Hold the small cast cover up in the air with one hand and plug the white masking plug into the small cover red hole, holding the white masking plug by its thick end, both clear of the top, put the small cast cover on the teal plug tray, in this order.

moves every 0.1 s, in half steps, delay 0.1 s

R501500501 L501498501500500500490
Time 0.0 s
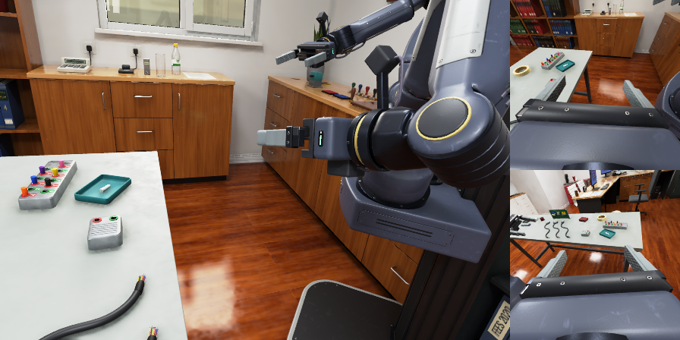C524 R528515488426531440439507579110e638457521 L518534365449530581586512550110e570460367

L492504503500496497500
L478512506500488497500
L461520510500480494500
L447528513500474492500
L438532516498468490500
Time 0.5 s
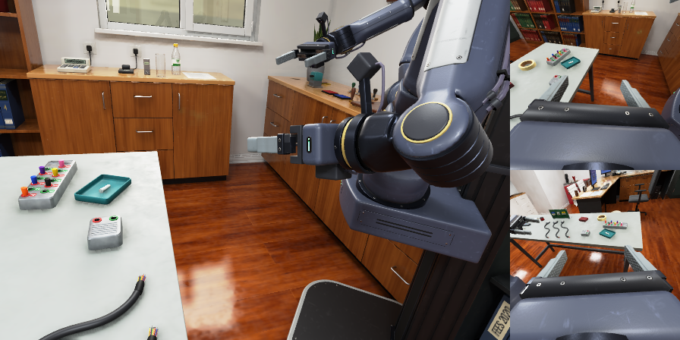C524 R528515488426531440439507579110e638457521 L511537366442532575581509559100e570460368

L433534516498464487500
L430536516498464487500
L430536513498464490500
L430536513498464490500
L432536513500464489500
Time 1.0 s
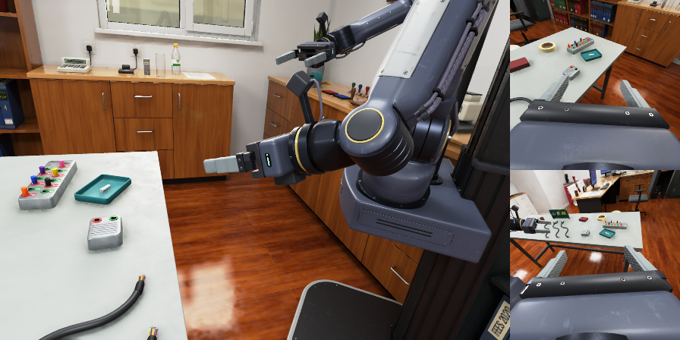C524 R528515488426531440439507579110e638457521 L492547370425539553559502581100e569459369

L432536513498464487500
L432536513497462489500
L435536513498464490500
L435536513500464489500
L437536512500464489500
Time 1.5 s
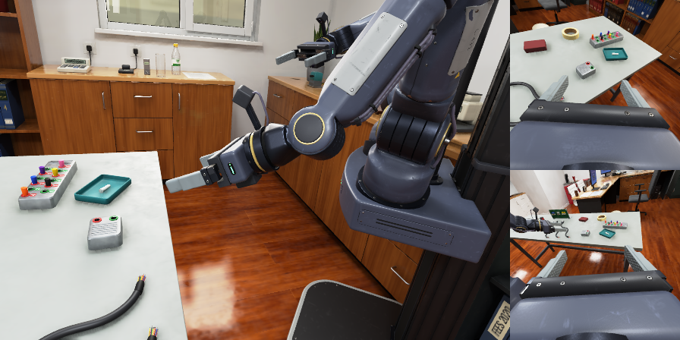C524 R528515488426531440439507579110e638457521 L474557374416548527529498596100e564462365

L441534513500468489500e445518500
L451530511498472490500e441512519
L466520509498480493500e454506522
R503498500 L475516506500484494500e460502528
L479512505498486496500e460498545
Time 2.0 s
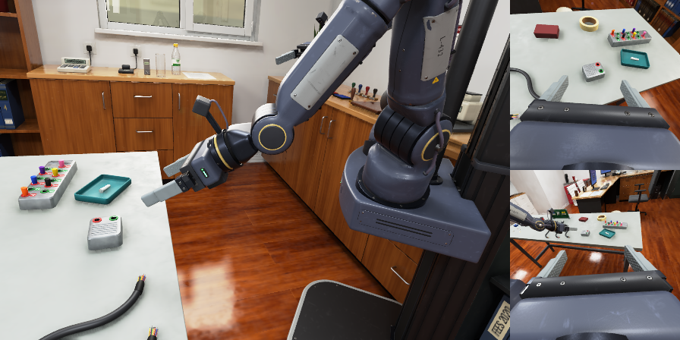C524 R527515489426531440439507579110e638457521 L461565377417555506505496600100e551466366

L479514505498486496500e455496565
L479512505498488496500e454494580
L475514506498486496500e448498602
L472514506500482494500e445506622
L469514507500480494500e448516630
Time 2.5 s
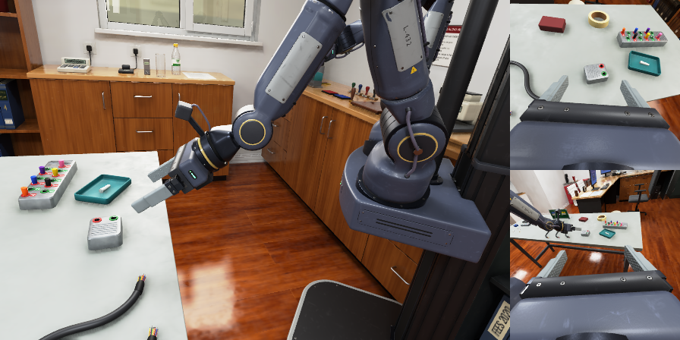C524 R527515488426531440439507579110e638457521 L454570379420559495492497600100e539466384

L466514507498480496500e454528627
L462520508497478494500e458542626
L459522508498476493500e464550617
L463518509498480493500e471546591
L473514508498484496500e480538561
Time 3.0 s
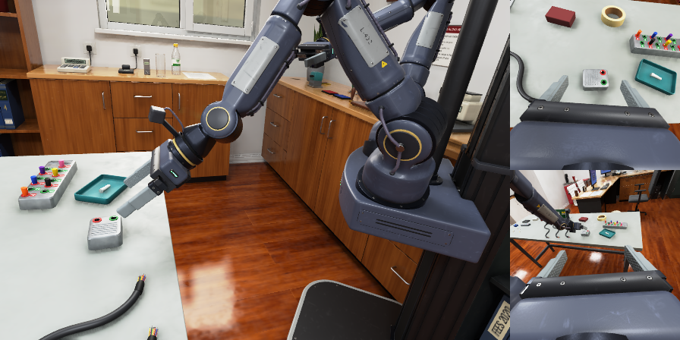C524 R527515489426531440439507579110e639458521 L443575381426564480472499596100e527474417

L480512503500486497500e484530543
L487510502500490497500
L493504502
hold
hold
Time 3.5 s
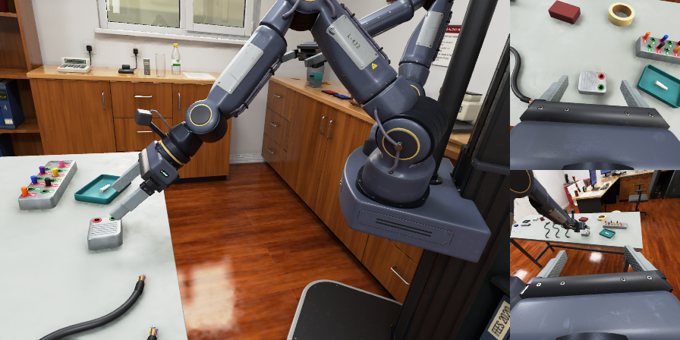C524 R527515488426531440439507579110e638457521 L439578382430566473464500593100e523481427

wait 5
L497510494500498500500
L488524492e481530512
L483536489e469544515
L480540486e466548512
L481536488e471546511
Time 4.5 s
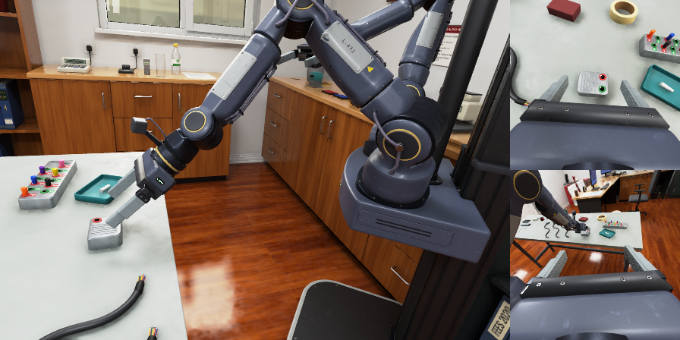C524 R527515489426531440439507579110e639457521 L437583381430566472463500593100e520486429

L486530492e479540510
L489520495e485530507
L491516495
L494510497
L496508499
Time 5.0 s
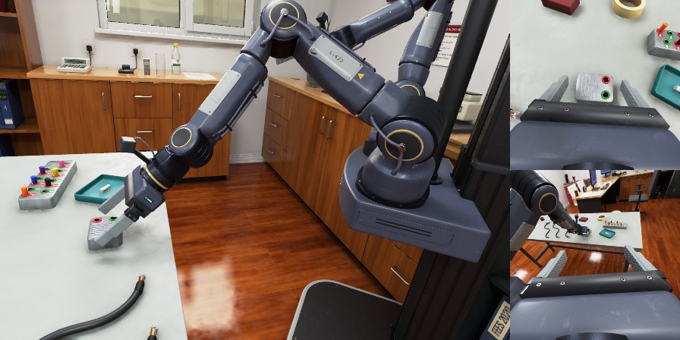C524 R527515488426531440439507579110e639457521 L432591378430566472463500593100e514495431

Le496512507
L501500499
hold
hold
L501498499500500500460
L501498499500500500460
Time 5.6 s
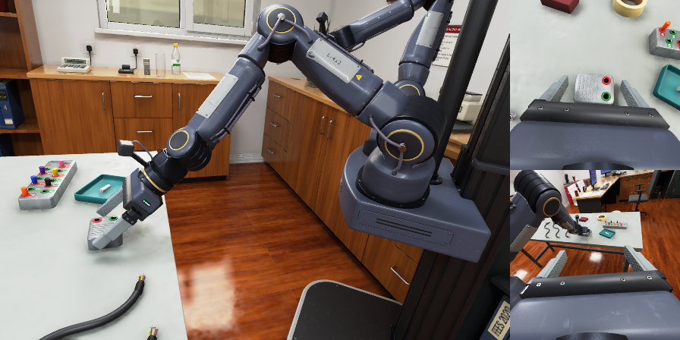C524 R527515488426531440439507579110e638457521 L431592378430566472463500593100e513498432

L501498499500500500460
L501498501500500500460
L501498501500500500460
L501498501500500500490
L501498499500500500490
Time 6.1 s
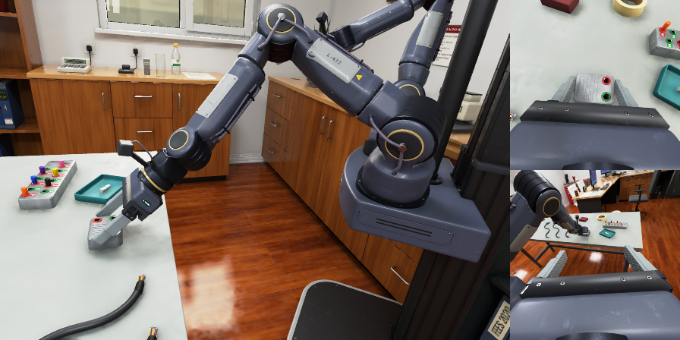C524 R527515488426531440439507579110e638457521 L431592378430566472463500593073e513497431

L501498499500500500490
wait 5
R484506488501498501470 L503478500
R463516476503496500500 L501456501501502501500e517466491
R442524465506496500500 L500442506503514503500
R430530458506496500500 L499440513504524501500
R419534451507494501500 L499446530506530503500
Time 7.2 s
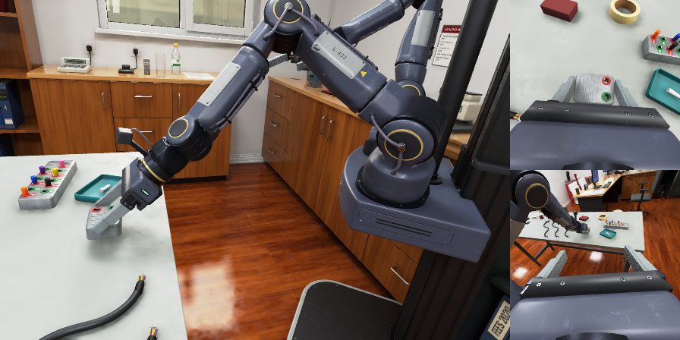C524 R520519484427532439437505578110e628456523 L431584379429566476467499594073e516491428

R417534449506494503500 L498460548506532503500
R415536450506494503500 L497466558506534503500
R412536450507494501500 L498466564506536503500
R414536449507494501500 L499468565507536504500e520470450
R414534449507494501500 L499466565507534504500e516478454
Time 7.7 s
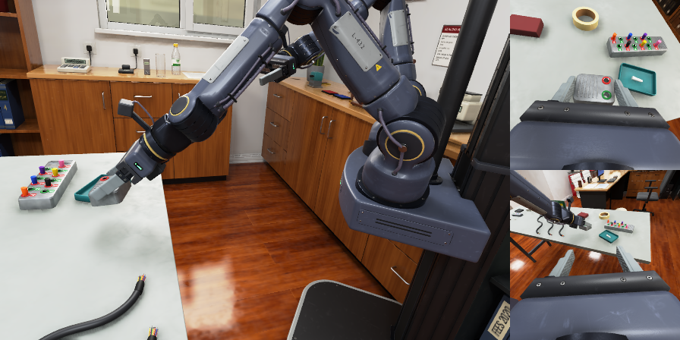C524 R496529471431536437433500574080e597460525 L430573391424565502497494600073e523478415

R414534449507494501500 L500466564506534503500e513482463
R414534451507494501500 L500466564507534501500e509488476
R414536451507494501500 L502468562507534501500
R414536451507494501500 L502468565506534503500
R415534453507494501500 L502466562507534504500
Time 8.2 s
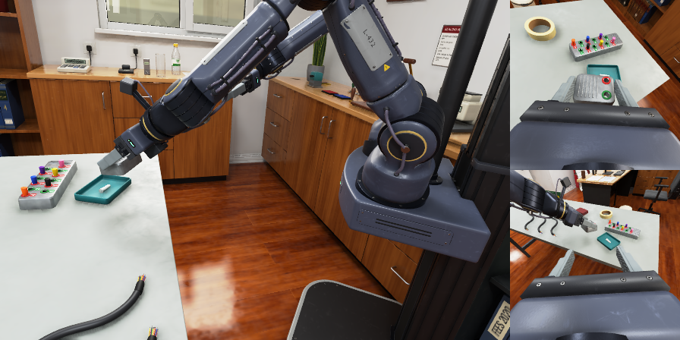C524 R472539456435540435428495569080e570470517 L430565409428562530529488595073e526473406

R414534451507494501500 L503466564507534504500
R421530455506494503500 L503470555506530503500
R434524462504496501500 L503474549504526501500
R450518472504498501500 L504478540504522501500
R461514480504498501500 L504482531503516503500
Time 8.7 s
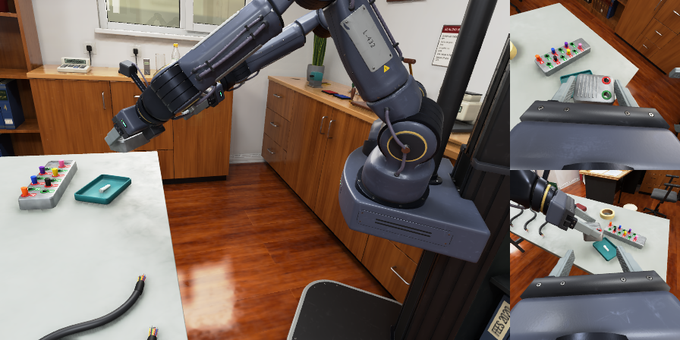C524 R451548444439543434424491564080e553484502 L430558424438558552555485582073e526473405

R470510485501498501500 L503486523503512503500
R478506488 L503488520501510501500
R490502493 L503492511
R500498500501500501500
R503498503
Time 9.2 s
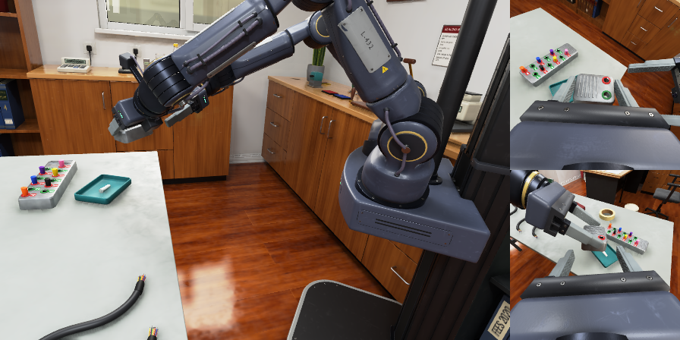C524 R443551439440544433423490563080e547491496 L430555430443557560564484575073e525474406

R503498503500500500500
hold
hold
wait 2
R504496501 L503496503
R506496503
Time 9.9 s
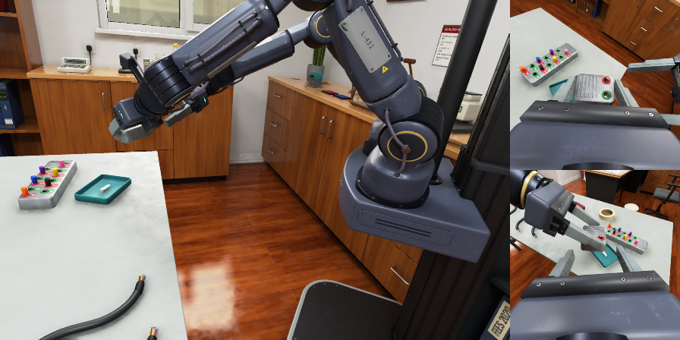C524 R443551440440544434423490563080e547491496 L430555430443557560563484576073e525474406

hold
hold
hold
R501498499496500496500
R501500499493502490500
R500502497490504488500
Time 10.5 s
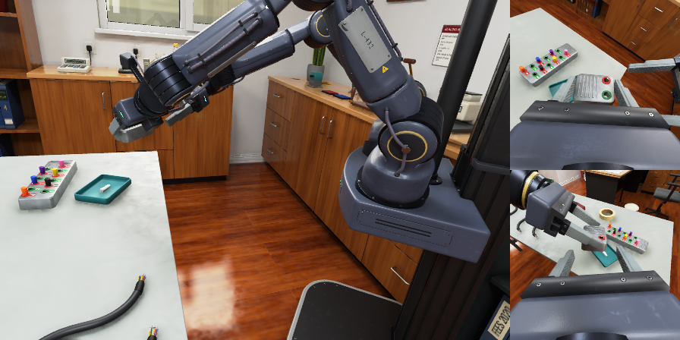C524 R443551440440544433423491563080e547491496 L430555430443557560563484576073e525474406

R498502493487504485500
R493506487487504485500
R488512481490502488500
R484516476
R482514475497500497500
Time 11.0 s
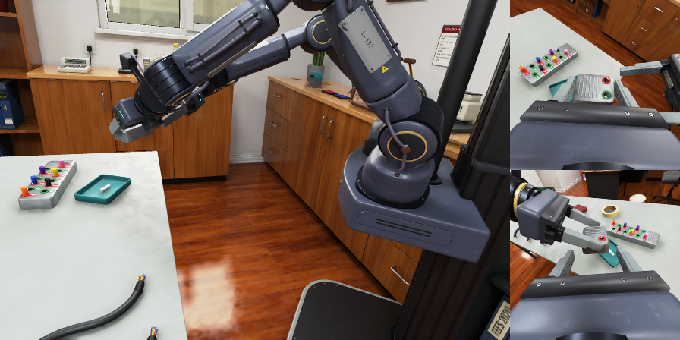C524 R441553437444545430425508565080e545496492 L430555430443557560563484576073e526474406

R485510478
R490508482
R494506489
R496504493
R497500497
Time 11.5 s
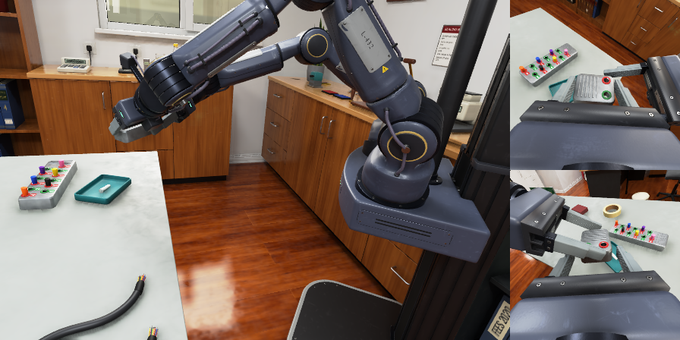C524 R436557431445545430425510565080e542504487 L430555430443557560563484576073e526474406

hold
hold
R503498503501500501460
R504498501501500501460
R504496501500500500460
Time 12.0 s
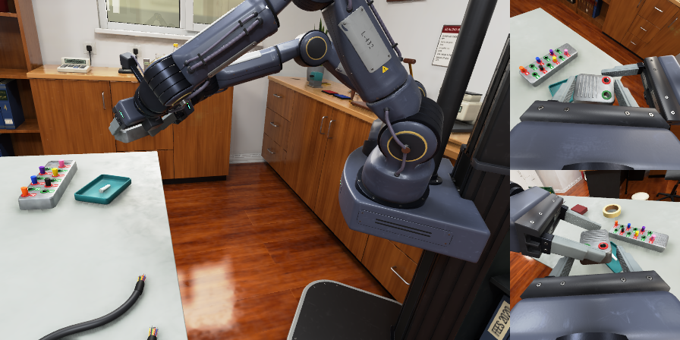C524 R436557431445545430425509565080e541505487 L430555430443557560563484576073e526474406

hold
R503498503500500500460
R503498500499500501490
R503498500499500501490
R504498501500500500490
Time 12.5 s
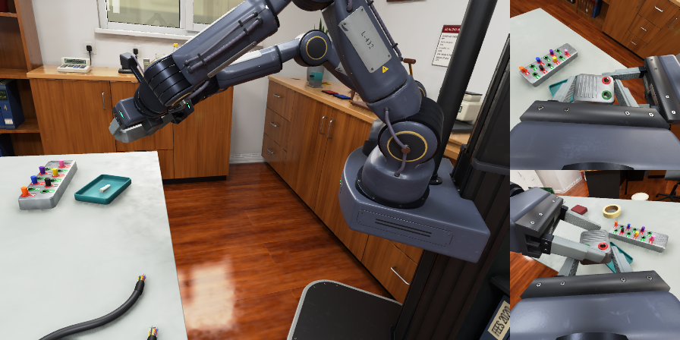C524 R436557431444545430425509565059e541505487 L430555430443557560564484576073e526474406

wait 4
L503498503500500500515
hold
hold
hold
L503498500
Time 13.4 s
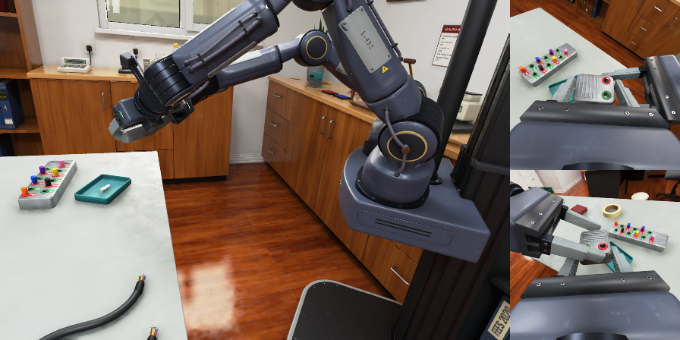C524 R436557431445545430425509565059e541505487 L430555430444557560564484575082e526474406

hold
L510488493
L519472482
L532454469
L541440456500502500500e542466479
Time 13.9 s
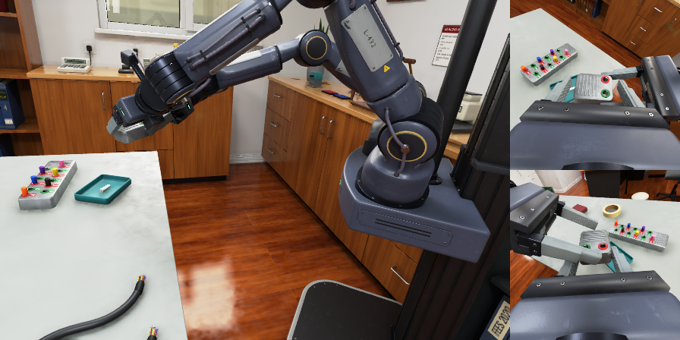C524 R436557431445545430425509565059e541505487 L432552428443557560564484575088e528472404

R506496500502498504500 L528452447497510503500e521484478
R507496498505496510500 L499492446495524506500e471524481
R507498498509494514500 L472528448493534507460
R511496497512492519500 L459548456493538507460
R515492495513490524500 L455554457492538509460
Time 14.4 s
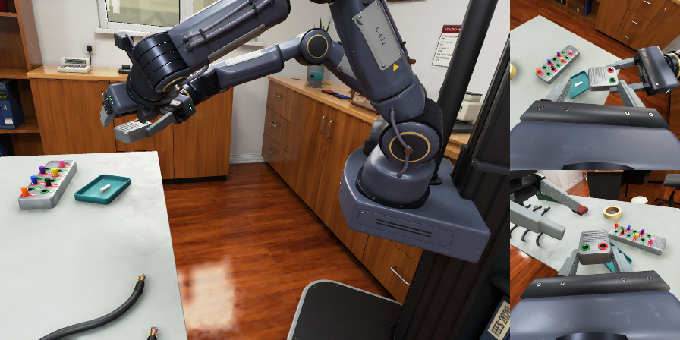C524 R437557430444544430423502564059e542504487 L434547415451557566575488565088e527473399

R518492495515490525500 L456554459492536509500
R518494495516488526500e505488510 L457560467492534509460
R517492494516488529500e503490511 L454574484493530507464
R518492492515488528500 L461578510495522506500
R518492495515490525500 L475568532499510504500
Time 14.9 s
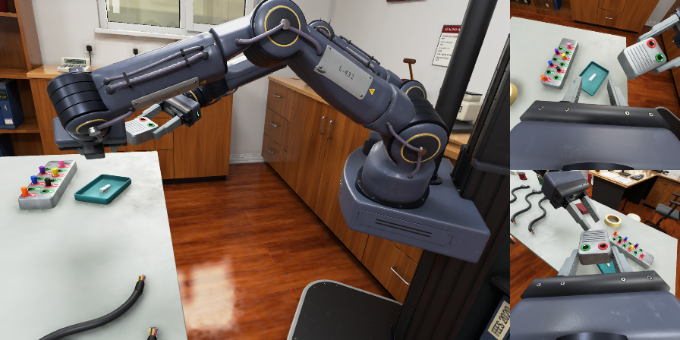C524 R440556428440540431420475554059e543499491 L421564406471560575593498538048e506501391

R517492497515490525500 L486554541
R515494495512490522500 L490540534
R513494495510492518500 L492534529
R510496498509494514500 L495524523
R510496498505496510500 L498514514
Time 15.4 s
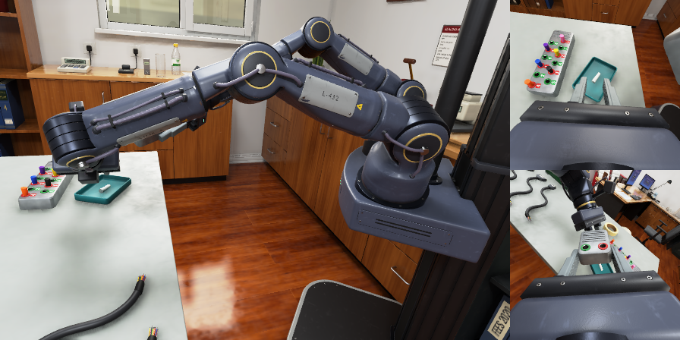C524 R443555427438537430423452542059e544498497 L416579414474560576594499533031e501515392

L502506507
hold
hold
L501496501
hold
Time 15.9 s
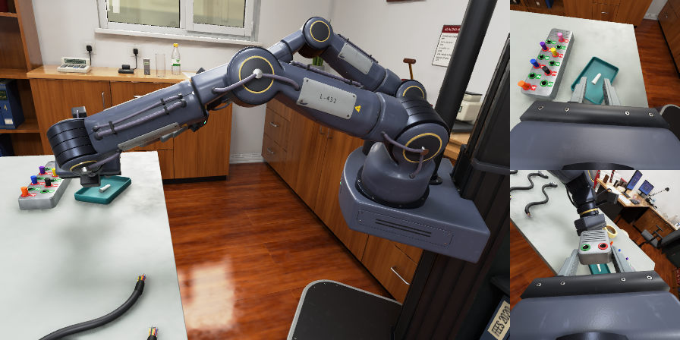C524 R444555427438536430425448540059e544498498 L416581416473560576594499533031e501516393

hold
hold
L502510510
L498522520499502501500
L495532528499504501500
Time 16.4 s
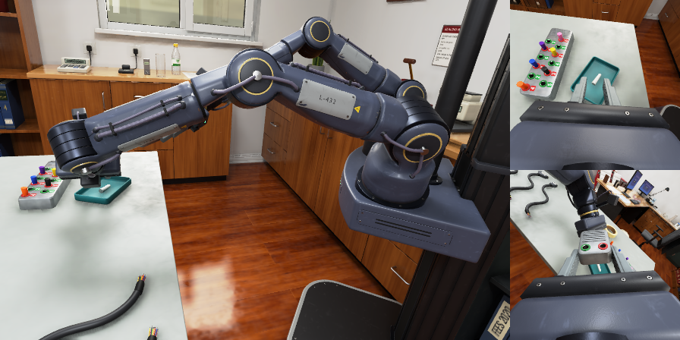C524 R444555427438536430425448540059e544498498 L415583417474560576594499533031e501517393

R501496501 L495534528
L496532524500502500500
L499522518
L500518514
L500512511499500501500
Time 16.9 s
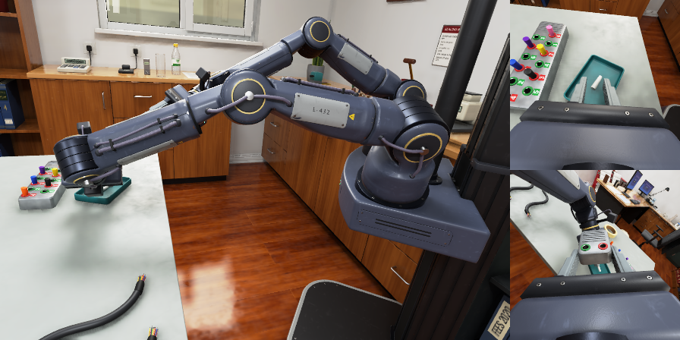C524 R444555427438536430425448540059e544498498 L413591423475560576595500531031e499526395

L502510507
L502506504
L503502503
hold
hold
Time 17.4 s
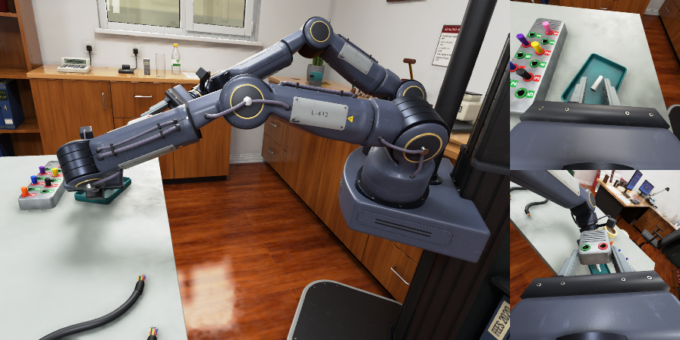C524 R444555427438536430425448540059e544498498 L413594424475560576595500531031e499528396

hold
L503498500500500500470
hold
hold
hold
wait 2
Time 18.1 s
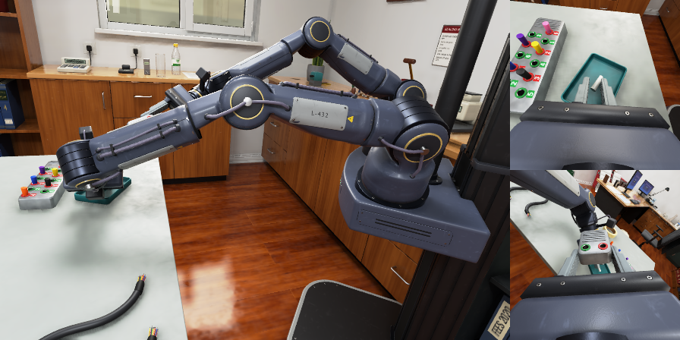C524 R444555427438536430425448540059e544498498 L413594424475560576595500531014e499528396

hold
hold
L508478488494498497500
L512456476489496495500e505454513
L517432461483494495500
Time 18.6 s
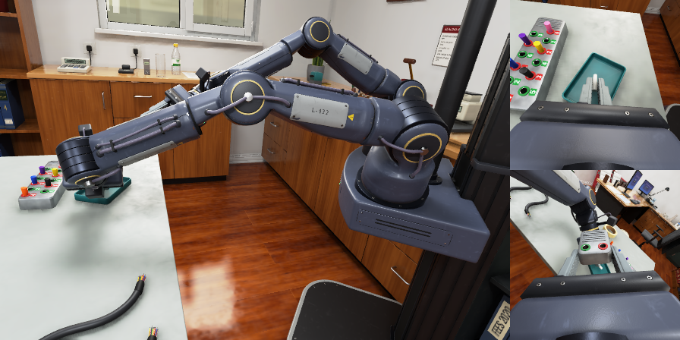C524 R444555427438536430425448540059e544498498 L413591422475563574595500532010e499526396

R504498501 L521422454479492491500
L528410453473490488500
R501498499 L536404459469488487500
R494504492 L543402469466488487500
R484510482501500501500 L546406478466488487500e541426550
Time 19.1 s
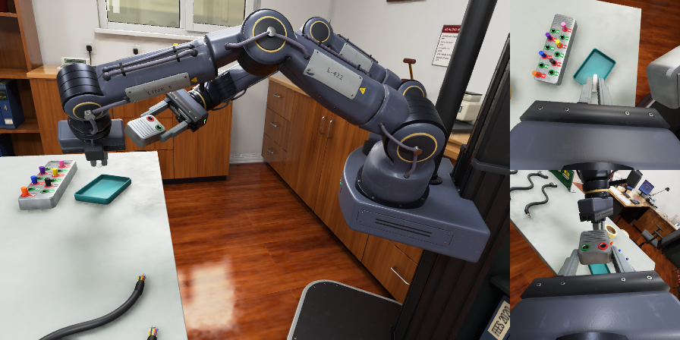C524 R444555426438536430425448540059e544498498 L420569411475580555591500541010e505502401

R480510478 L548406479464486485500e541436553
R484508479 L548408482466486484500e540448548
R493502490 L548412487466486484500
R500500497 L547422494464486485500
L544446514466488487500
